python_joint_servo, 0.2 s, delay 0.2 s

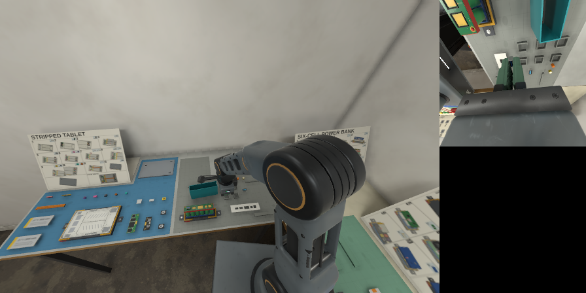R joints -30 14 127 -1 38 106, 363 175 927, 0 -1 -100, 97 25 0, 6. Torso joints 498. Base. Camera 22 172 1530, 72 6 -69, 8 -100 0
arm.servo_j([-0.526, 0.251, 2.221, -0.012, 0.669, 1.857])
arm.gripper.move(0.006)
torso.move(0.498)
base.move(0.000, 0.000, 0.000)

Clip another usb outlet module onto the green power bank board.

arm.servo_j([-0.810, 0.237, 2.179, -0.008, 0.723, 2.176])
arm.gripper.move(0.000)
